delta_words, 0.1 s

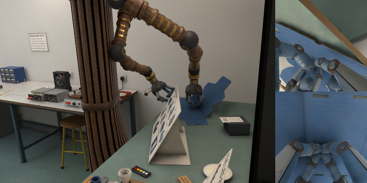R 386 611 1672, 1 100 0, -71 1 70, 3, tips 0 -12 175, 10 -1 175, 0 10 175, -10 -1 175. L 203 570 1697, 53 78 -32, -67 62 40, 7, tips 0 -8 174, 34 0 132, 0 -35 132, -34 0 132. Base. Camera 629, -1 27 96, 100 5 0

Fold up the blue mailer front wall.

R left 6 down 11 near 1 tipleft 1 close 3t500506497i491501495m500491495r511500494 L left 18 down 10 tipnear 1 cw 3 tipright 2 open 1t500504503i500500500m500500500r500500501 B500500500
